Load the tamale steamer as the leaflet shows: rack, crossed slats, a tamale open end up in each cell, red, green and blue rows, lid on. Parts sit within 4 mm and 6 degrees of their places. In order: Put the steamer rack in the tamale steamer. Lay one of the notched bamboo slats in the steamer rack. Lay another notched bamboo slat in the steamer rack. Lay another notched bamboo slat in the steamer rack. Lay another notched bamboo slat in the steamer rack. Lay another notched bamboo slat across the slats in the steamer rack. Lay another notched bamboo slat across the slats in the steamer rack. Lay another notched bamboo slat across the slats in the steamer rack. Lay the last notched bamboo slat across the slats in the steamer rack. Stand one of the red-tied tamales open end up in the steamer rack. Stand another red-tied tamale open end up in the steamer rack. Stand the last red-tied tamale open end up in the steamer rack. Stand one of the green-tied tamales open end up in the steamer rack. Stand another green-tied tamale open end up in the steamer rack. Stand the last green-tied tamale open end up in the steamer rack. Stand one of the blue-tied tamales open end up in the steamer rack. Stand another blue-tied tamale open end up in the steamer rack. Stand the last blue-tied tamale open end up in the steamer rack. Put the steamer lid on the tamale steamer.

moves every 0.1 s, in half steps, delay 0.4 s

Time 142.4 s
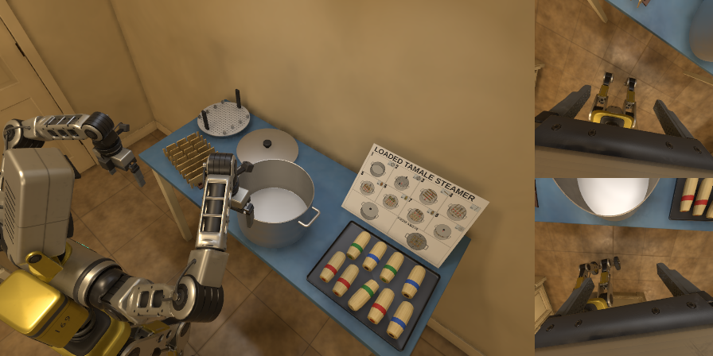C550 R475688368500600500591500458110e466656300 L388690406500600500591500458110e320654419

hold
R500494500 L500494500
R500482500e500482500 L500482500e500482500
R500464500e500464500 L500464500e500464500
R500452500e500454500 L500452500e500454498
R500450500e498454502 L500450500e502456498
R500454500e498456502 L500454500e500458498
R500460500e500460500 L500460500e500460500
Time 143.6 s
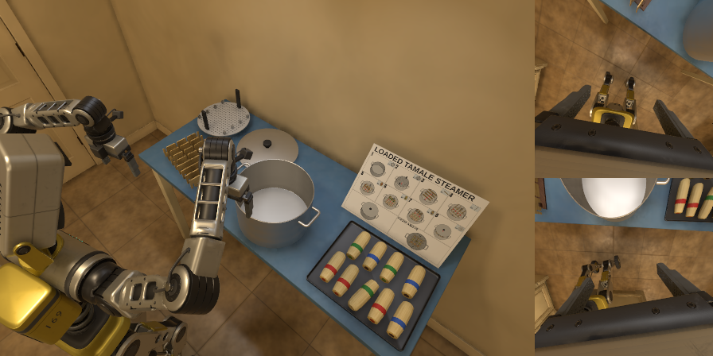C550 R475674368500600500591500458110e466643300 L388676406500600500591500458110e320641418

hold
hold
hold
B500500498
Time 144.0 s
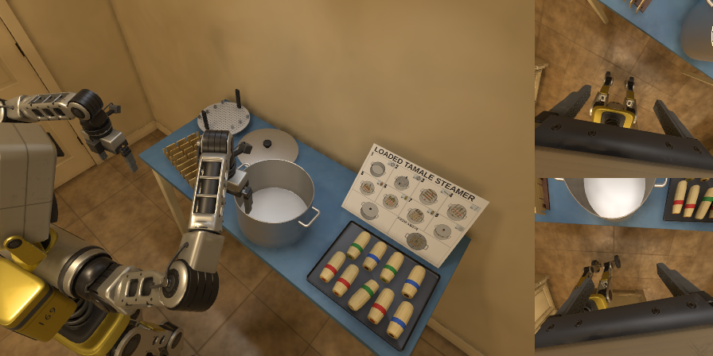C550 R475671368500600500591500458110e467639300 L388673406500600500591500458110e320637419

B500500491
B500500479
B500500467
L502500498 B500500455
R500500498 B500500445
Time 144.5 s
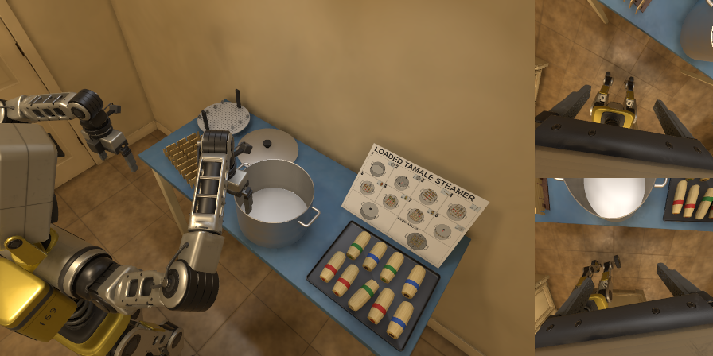C550 R475671368500600500591500457110e466639300 L388673406500600500590500457110e320637419

R501500496 B500500437
L500500498 B500500431
B500500426
B500500423
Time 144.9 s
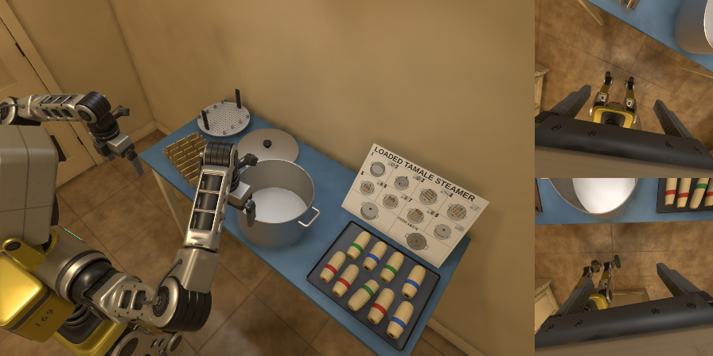C550 R478671356500600500586500449110e463639290 L395673402500600500586500449110e328637422

B500500423
B500500425
B500500428
B500500434
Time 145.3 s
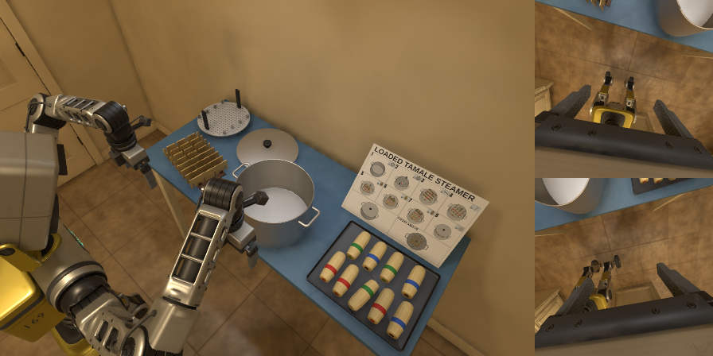C550 R481671330500600500574500433110e453639268 L410673392500600500574500433110e348637425

B500500442
B500500451
B500500462
B500500474
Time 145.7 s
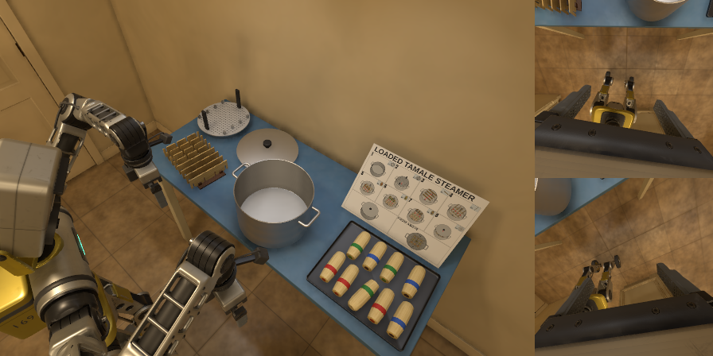C550 R478671301500600500557500418110e437639247 L423673378500600500557500418110e370637423

R502500502 B500500486
R501500504 L500500502 B502500495
B509500500
B520500501
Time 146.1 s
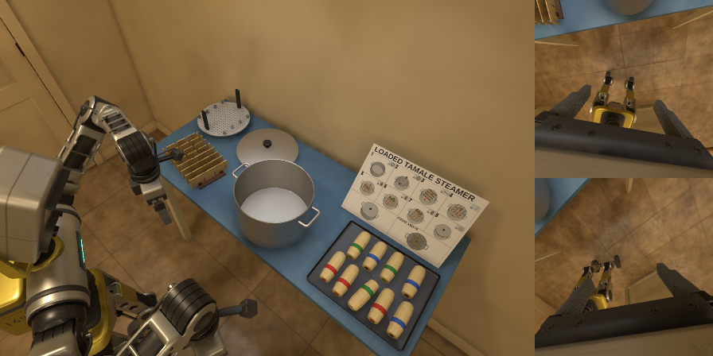C550 R473671283500600500544500410110e424639235 L430673367500600500544500410110e385637420

B531500500
L506502503 B540500500
B548500500
B556500500
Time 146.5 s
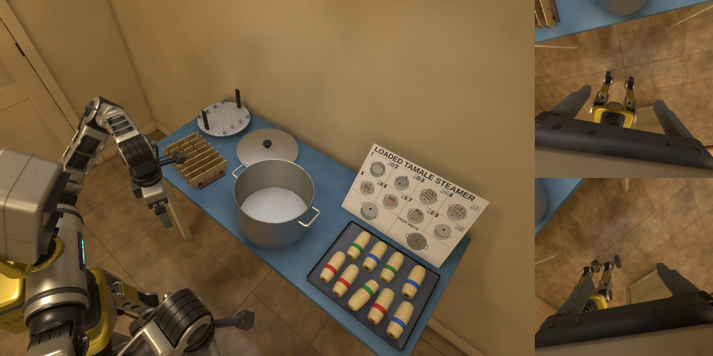C550 R473671280500600500542500409110e423639234 L431672365500600500542500409110e388637420

B561500500
B565500500
B567500500
B568500500
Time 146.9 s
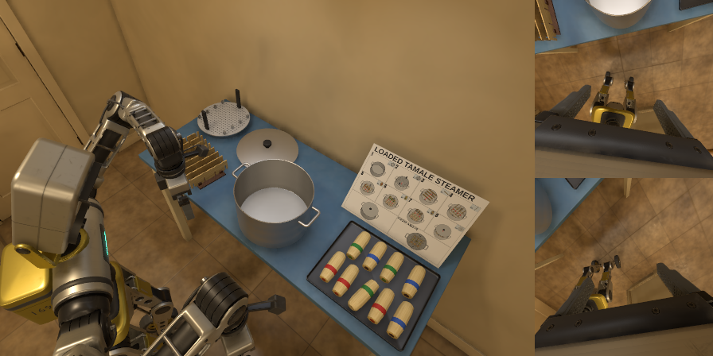C550 R488671287500600500542500409110e438639241 L446673372500600500542500409110e403637427

B566500500
B563500500
B559500500
B554500500
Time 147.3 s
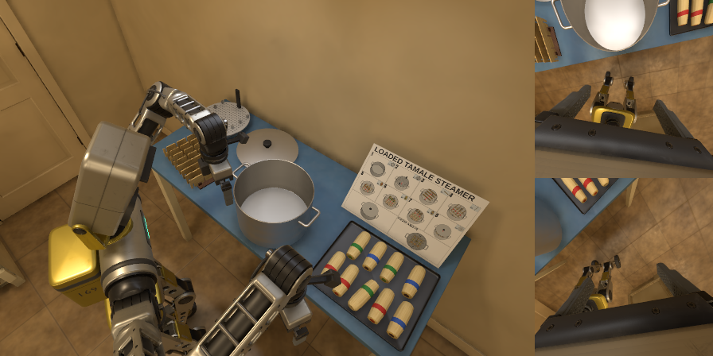C550 R517671301500600500542500409110e470639256 L475673386500600500542500409110e435637441

B546500500
B538500500
B528500500
B518500500
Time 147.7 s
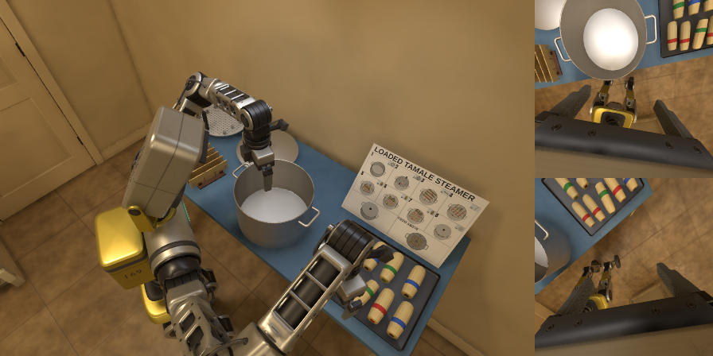C550 R539671311500600500542500409110e488639264 L497673396500600500542500409110e453637450

B508500501
B501500508
B499500521
R500498502 B500500538
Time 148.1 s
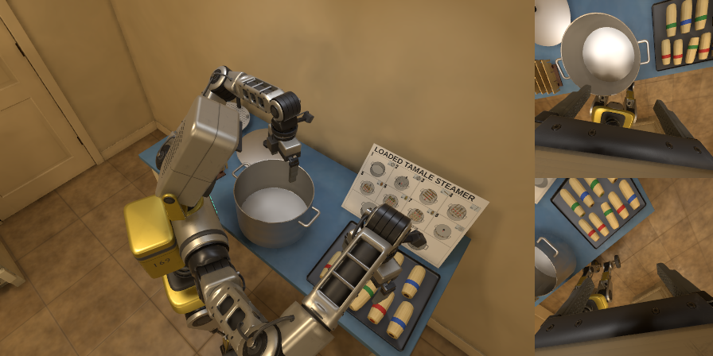C550 R555671318500600500542500409110e504639271 L513673403500600500542500409110e469637457

L501500504 B501500552
B500500562
R500500502 B500500568
B500500570
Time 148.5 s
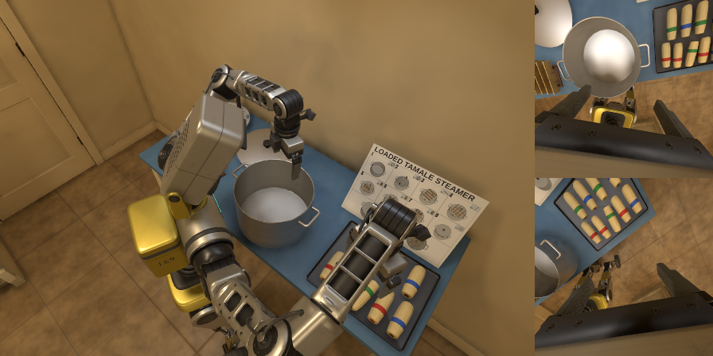C550 R557671322500600500544500410110e508639274 L513673405500600500544500410110e468637459

B501500567
B500500560
B500500549
B500500535
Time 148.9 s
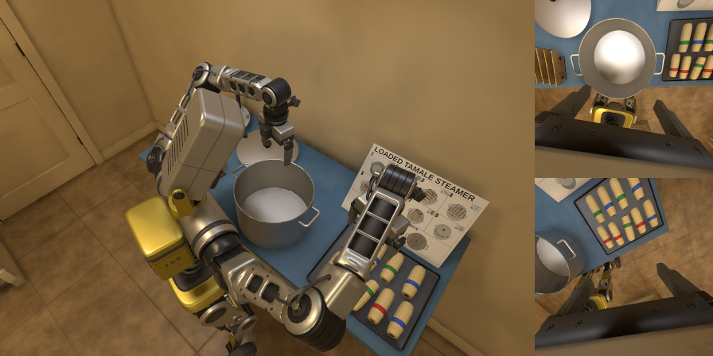C550 R563671344500600500559500420110e523639288 L505673419500600500559500420110e451637463

B500500519
R500500498
R501500496
L500500498
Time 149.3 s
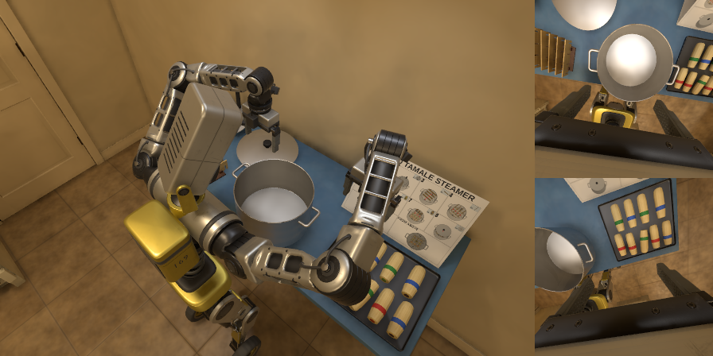C550 R565671367500600500573500432110e536638305 L494673430500600500573500432110e433637463

hold
hold
hold
hold
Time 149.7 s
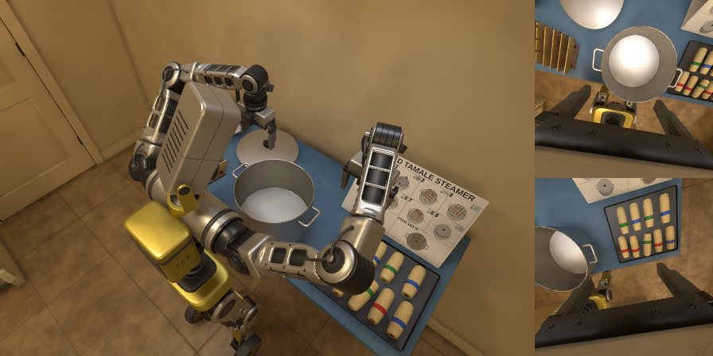C550 R565671371500600500575500434110e538639308 L492673432500600500575500434110e430637463

hold
R500500498
R501498496502502500500
R503496492502504498500
R504496489504506499500
R505494485506508499500e491502482
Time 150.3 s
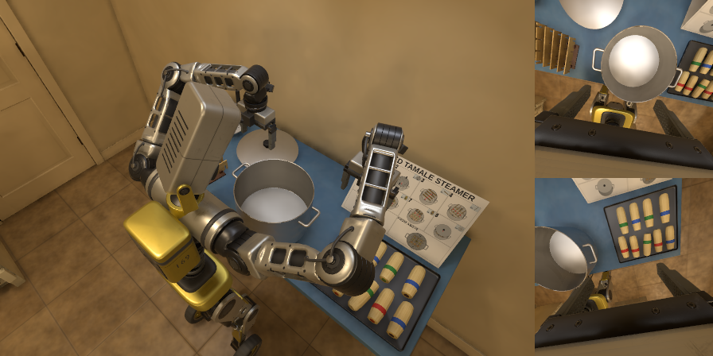C550 R565671371500600500575500434110e538639308 L492673432500600500575500434110e430637463

R505492481506510499500e487502480
R506492479506512499500e490504478
R506494479508514499500e490510474
R506494477510514500500e489512472
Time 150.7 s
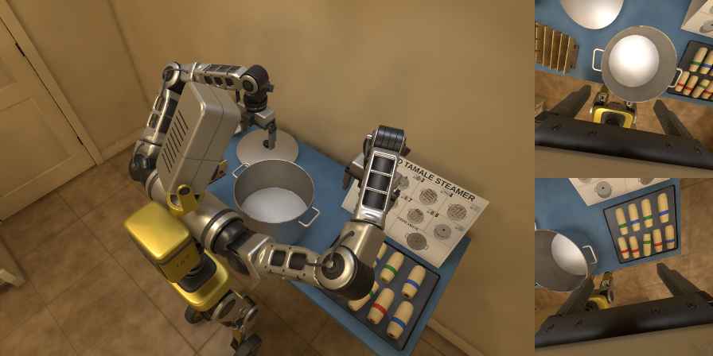C550 R566670369500600503572502431110e537640305 L492673432500600500575500434110e430637463

R507494473512514500500e487516469
R507492471512514500500e487518467
R505494470514516500500e489520468
R505496472514518502500e488524465
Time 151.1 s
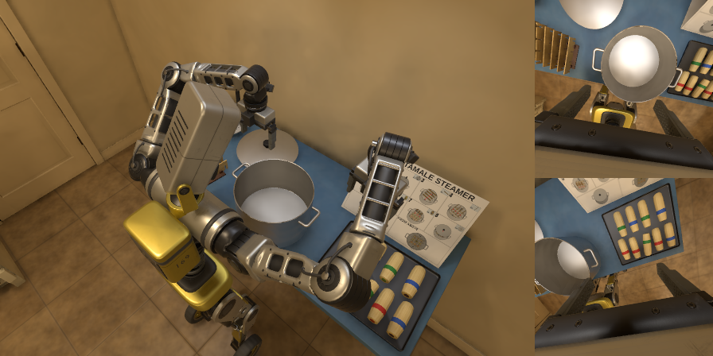C550 R567668364502600509565506424110e535642300 L492673432500600500575500434110e430637463

R505498472516516503500e489526468
R505500472516516503500e489530468
R504502474517516505500e491534468
R504504478519516505500e493538470
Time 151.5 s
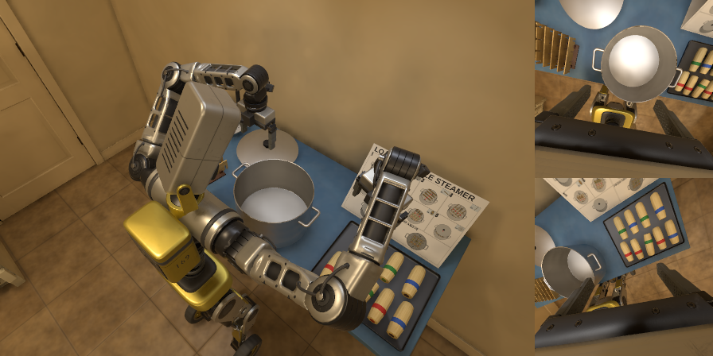C550 R568667358503598518557514419110e533645294 L492673432500600500575500434110e430637463

R503504482519514505500e494540473
R502506486519512507500e498542477
R501506492519512507500
R501506496519510507500
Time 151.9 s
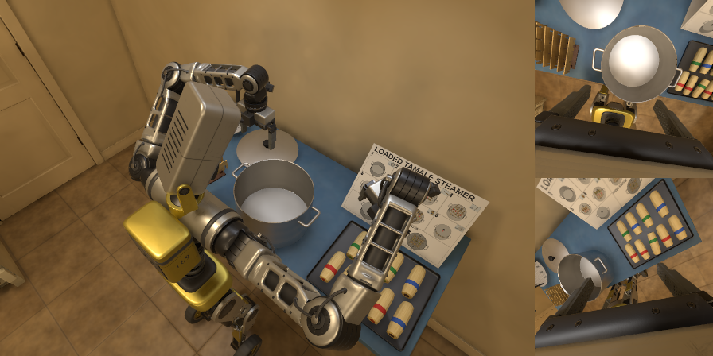C550 R569667353503595531546526415110e531652287 L492673432500600500575500434110e430637463

R498506500519508507500e508546489
R497506508519508509500e513548494
R496504513519506509500e511544496
R495500517519504509500e516540503
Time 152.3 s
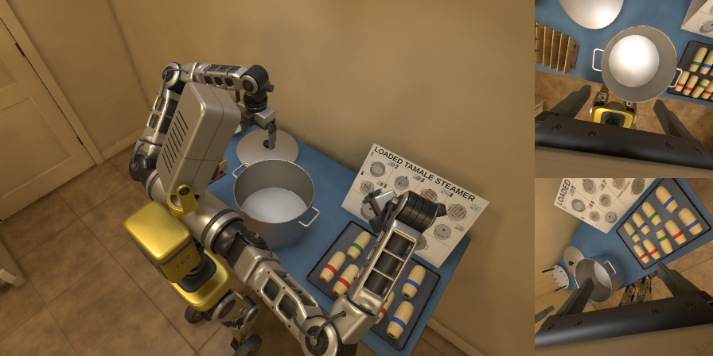C550 R569668350502589546536543417110e530663281 L492673432500600500575500434110e430637463

R494498521517500507500e519538507
R493498527515498507500e522536512
R491498531513498506500e526532517
R490500535511494506500e525524518
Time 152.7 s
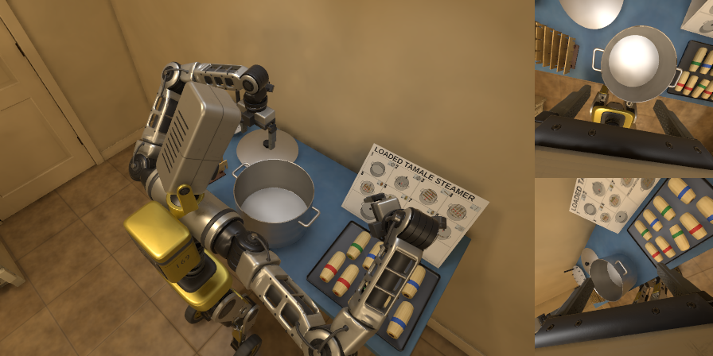C550 R568669353498581559529557423110e533673281 L492673432500600500575500434110e430637463

R491506541505490505500e531520523
R490516547499486504500e535512530
R489526553494480501500e536506537
R489532553488478498500
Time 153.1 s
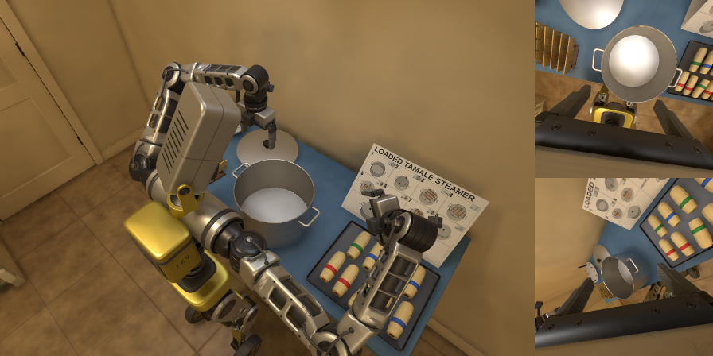C550 R567669358494575566527565429110e537678283 L492673432500600500575500434110e430637463

R488536549483478495500
R486536544481476493500e528486539 Le502500500
R489536539479476490500e522478536
R487534538478476488500e520474536
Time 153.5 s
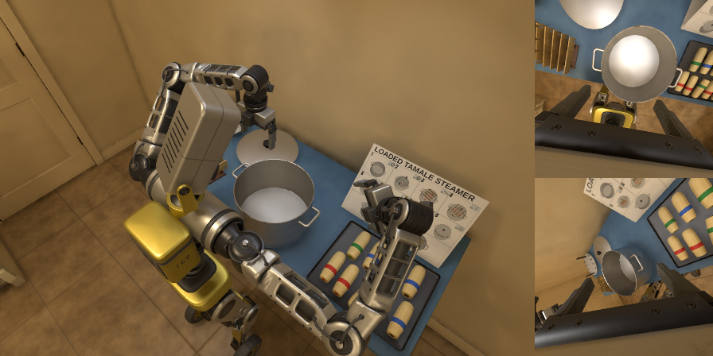C550 R565673369485576563535564432110e543681289 L492673432500600500575500434110e430637463

R488532533478480488500e518474536
R492528523478482488500e513472531
R495524517478484488500e509466528
R498520512480486486500e506468523
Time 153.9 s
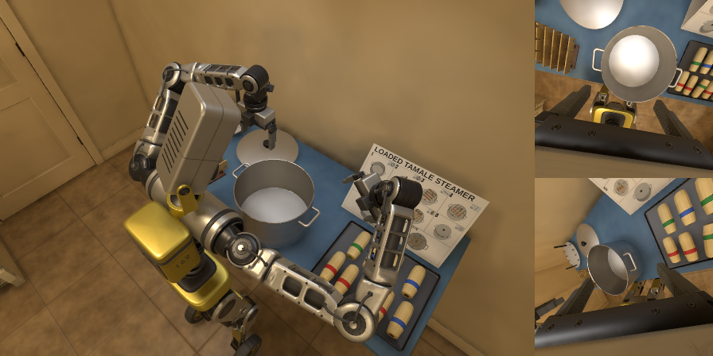C550 R562680378480585549550552430110e550679298 L492673431500600500575500434110e430637463

R499518508480488486500e506470525
R501516504480488488500e503470521
R502512500482490489500e499466518
R504508499484492489500e498470514
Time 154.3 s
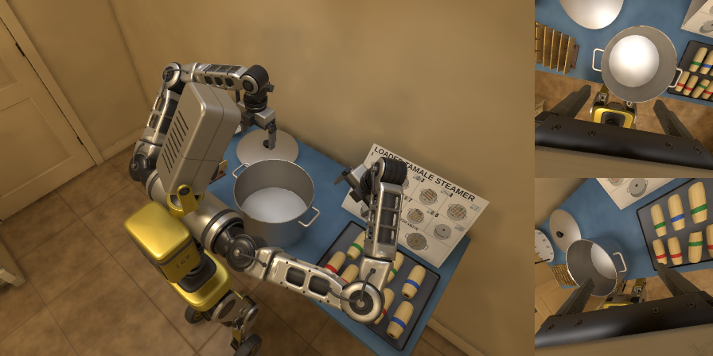C550 R561686383484594529564533431110e553671306 L492673432500600500575500434110e430637463

R505508497486494489500e498474514
R507506495486496489500e496476510
R507504493488496490500
R505502493489496492500e496480510
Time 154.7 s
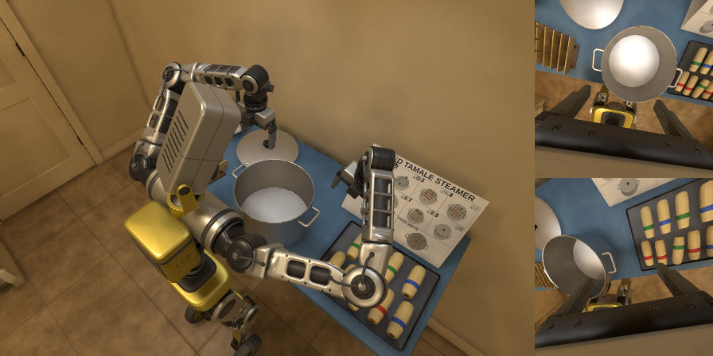C550 R561689383489598516571519432110e554666310 L492673432500600500575500434110e430637463

R505502493491498494500e495482505
R505500495493498495500e495484503
R503502496495500495500
R502500498496500497500
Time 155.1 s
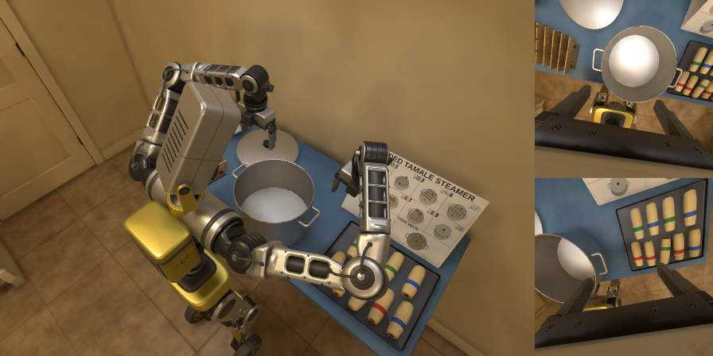C550 R562690382496600506574507434110e553661312 L492673432500600500575500434110e430637463

R502500498
hold
hold
L481512529500504500460
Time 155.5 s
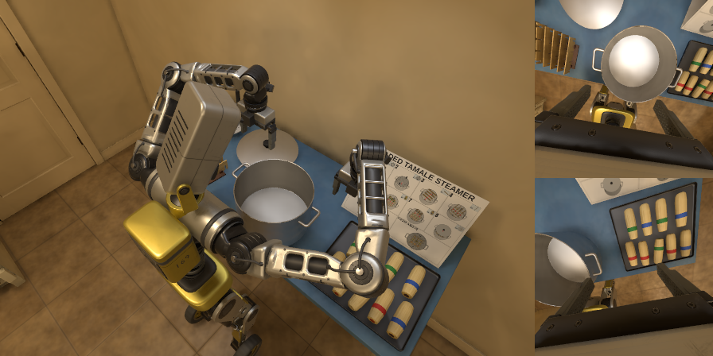C550 R563691381500600501575501434110e552658313 L492673432500600500575500434110e430637463

L463526563500508500460
L451534583500518500460
L447534584500526500463e435540546
L447534584500532500500e432542541
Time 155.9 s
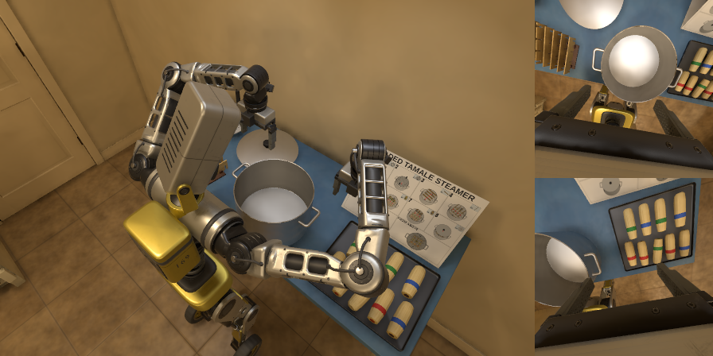C550 R564691381500600501575500434110e552658313 L491674434500600500574500433109e429638465

L447536584500534500500e435544536
L447536586500536500500e433536525
L447536588502536500500e430528517
L447534586502536500500e437532514
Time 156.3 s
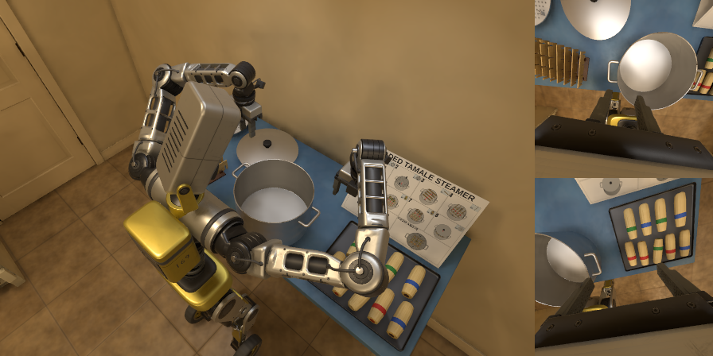C550 R563691381500600500575500434110e552658313 L480681452500600500562500421040e415647475

L449536585500536502500e443538513
L449536587500536502500
L447536586502536500500
L447534586502536500500
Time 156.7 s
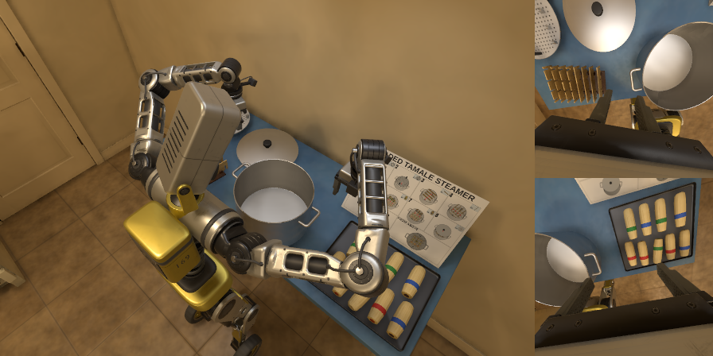C550 R563690381500600501575500434110e552658313 L470688468501600500542500409040e403653479

L447534586502536500500
L449536587500536500500
L449536587500536500500e468522497
L447536586502536500500e472516495
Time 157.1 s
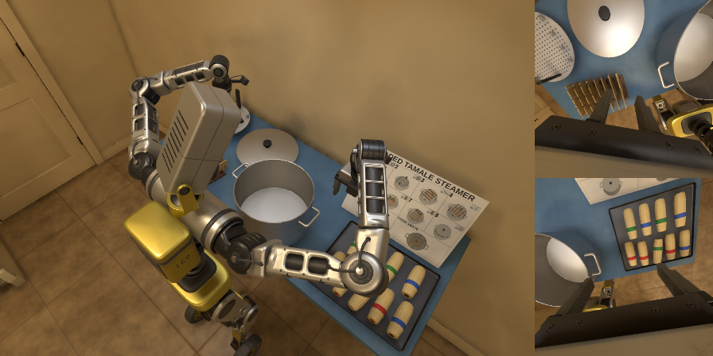C550 R563691381500600500575500434110e552658313 L459696487500600500516500401040e391661482

L447534586502536500500
L449536587502536500500
L449536587502536500500
L449536587502536500500
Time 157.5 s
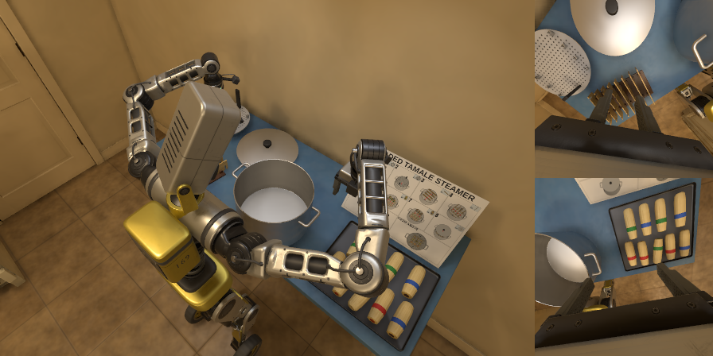C550 R563690381500600500575500434110e552658313 L447704506500600499489499401040e383668482

L449536587500536500500
L449536587500536500500
L449536587502536500500
L454542581502530500500e541506511
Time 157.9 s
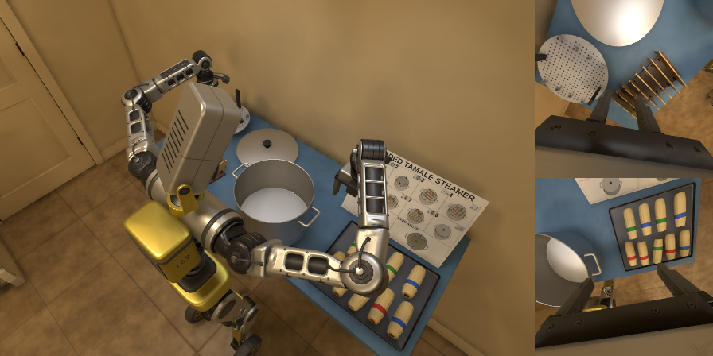C550 R563691381500600500575500434110e552658313 L435712527500600500460500408040e381673482

L459552572502522500500e545512510
L476560547502512500500e535522510
L492562521502506500500
L501544506
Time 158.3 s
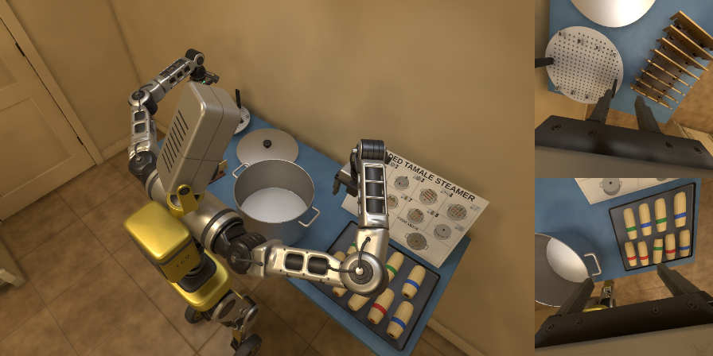C550 R563691381500600500575500434110e552658313 L424719543500600499441499420040e385675483

L502522500
hold
L502502500
hold
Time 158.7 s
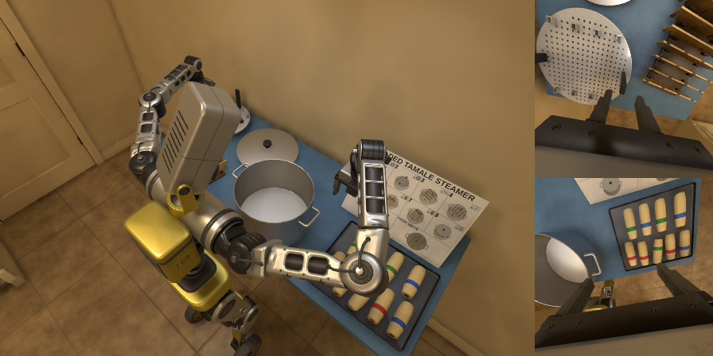C550 R563691381500600500575500434110e552658313 L420733552499600499434499425040e392680485

hold
L502518500
L502538500
L502544500
L502538500
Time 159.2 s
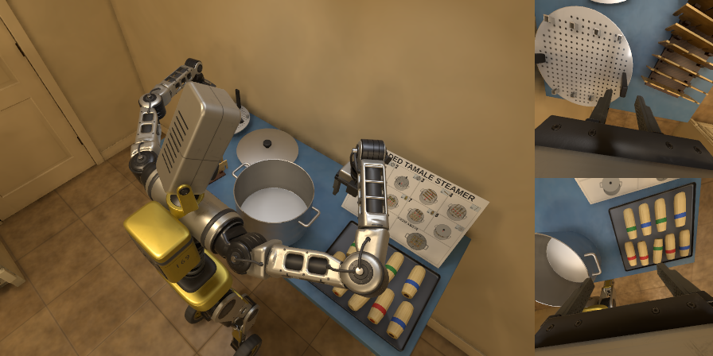C550 R563691381500600500575500434110e552658313 L420734552500600500434500425040e392680485

L502532500
L500530500
L500524500
L500518500
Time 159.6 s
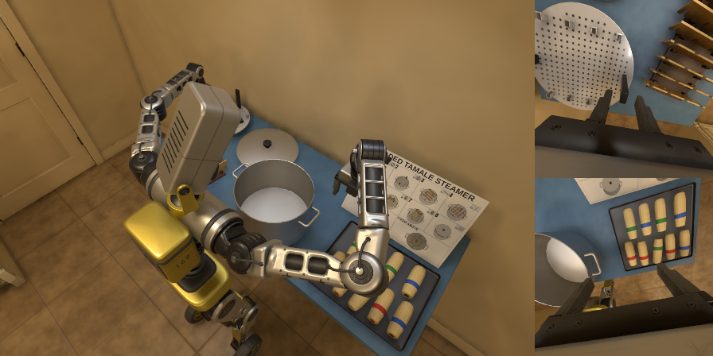C550 R563691381500600500575500434110e552658313 L420740552499600500434499425040e392683486

hold
hold
L500500500500500500460
hold
